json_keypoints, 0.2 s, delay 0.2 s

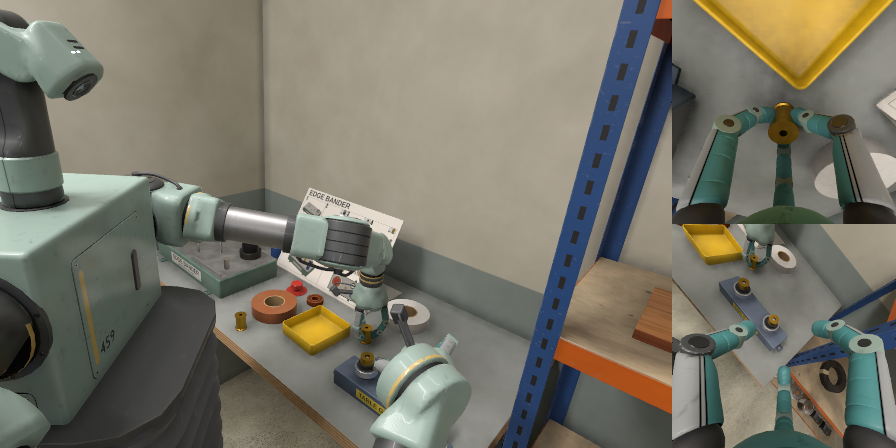R 538 39 1042, 25 78 -57, 95 -30 0, 72, tips 0 -44 147, 38 22 147, -38 22 147. L 501 427 830, 0 0 -100, -37 93 0, 20, tips 0 17 146, 16 -10 147, -16 -9 146. Base. Camera 366 -471 1486, 4 93 -36, 100 -2 5
{"right": {"points": [508.1, -55.2, 1110.3, 494.4, 52.6, 1041.7, 581.8, 24.6, 1041.8], "thumb": [0.0, -43.7, 146.5], "index": [37.9, 22.0, 146.9], "middle": [-38.2, 22.2, 146.9]}, "left": {"points": [501.1, 427.7, 950.3, 493.5, 446.2, 830.3, 508.4, 408.6, 830.4], "thumb": [0.0, 17.2, 146.4], "index": [16.2, -10.0, 146.6], "middle": [-15.9, -9.3, 146.3]}, "base": [0.0, 0.0, 0.000]}

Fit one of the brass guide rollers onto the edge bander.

{"right": {"points": [507.8, -55.3, 1110.4, 494.2, 52.5, 1041.8, 581.5, 24.6, 1041.9], "thumb": [0.0, -43.8, 145.8], "index": [37.9, 22.0, 147.0], "middle": [-38.1, 22.3, 147.0]}, "left": {"points": [481.4, 442.9, 1005.1, 476.0, 454.4, 885.1, 486.4, 431.0, 885.1], "thumb": [0.0, 3.2, 140.0], "index": [-0.7, 0.6, 137.1], "middle": [0.1, 0.2, 136.8]}, "base": [-0.1, 0.1, 0.000]}
